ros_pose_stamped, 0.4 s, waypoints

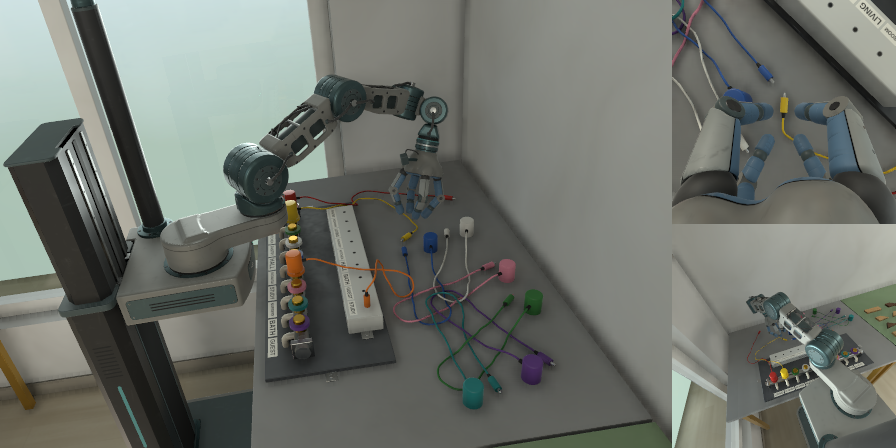R 600 150 63, -31 -26 -91, 2 96 -28, 46, tips 0 -32 157, 33 0 158, 0 33 157, -33 0 158. Base. Camera 291 -1046 782, 7 85 -52, 98 -14 -10
pose: {position: {x: 0.6004, y: 0.1502, z: 0.0632}, orientation: {x: -0.032, y: -0.978, z: 0.140, w: 0.152}}
gripper: {position: 0.0461}
thumb: {thumb_x: 0.0000, thumb_y: -0.0325, thumb_z: 0.1575}
index: {index_x: 0.0326, index_y: 0.0000, index_z: 0.1575}
middle: {middle_x: 0.0000, middle_y: 0.0327, middle_z: 0.1574}
ring: {ring_x: -0.0328, ring_y: 0.0000, ring_z: 0.1578}
base: {forward: 0.0000, left: 0.0000, turn_left: 0.000}

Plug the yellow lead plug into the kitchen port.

pose: {position: {x: 0.6010, y: 0.1490, z: 0.0475}, orientation: {x: -0.033, y: -0.978, z: 0.142, w: 0.151}}
gripper: {position: 0.0363}
thumb: {thumb_x: 0.0000, thumb_y: -0.0275, thumb_z: 0.1575}
index: {index_x: 0.0276, index_y: 0.0000, index_z: 0.1575}
middle: {middle_x: 0.0000, middle_y: 0.0277, middle_z: 0.1574}
ring: {ring_x: -0.0278, ring_y: 0.0000, ring_z: 0.1578}
base: {forward: 0.0001, left: 0.0000, turn_left: 0.000}
